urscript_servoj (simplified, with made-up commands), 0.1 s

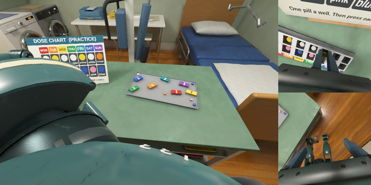R joints 134 45 -104 109 -56 97 -118, 375 -180 345, 0 0 -100, 0 -100 0, 110. L joints 89 130 -107 83 -87 71 -2, 49 703 46, 0 1 -100, 70 -71 0, 15. Torso joints 374. Base. Head 45 47. Camera 86 56 501, 48 48 -73, 71 -71 0
right: servoj([2.3361, 0.7848, -1.8236, 1.9003, -0.9730, 1.6899, -2.0592])
right: rq_move(0)
left: servoj([1.5494, 2.2614, -1.8752, 1.4550, -1.5210, 1.2466, -0.0397])
left: rq_move(221)
set_torso([0.374])
set_base([0.000, 0.000, 0.0000])
set_head([0.7831, 0.8182])

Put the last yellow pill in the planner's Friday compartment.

left: servoj([1.5588, 2.2562, -1.8925, 1.4469, -1.5139, 1.2368, -0.0361])
left: rq_move(232)
set_base([0.000, 0.000, 0.0002])
